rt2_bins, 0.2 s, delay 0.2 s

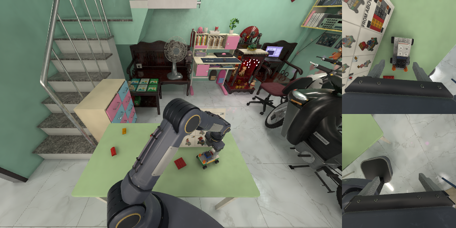R 221 -442 1014, 0 1 -100, -10 -99 -1, 110. L 495 -40 857, 0 0 -100, -68 -73 0, 78. Base. Camera 48 31 1506, 67 30 -68, 40 -91 0

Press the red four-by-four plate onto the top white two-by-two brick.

0 128 128 128 128 128 128 0 107 161 111 127 129 133 74 128 128 128
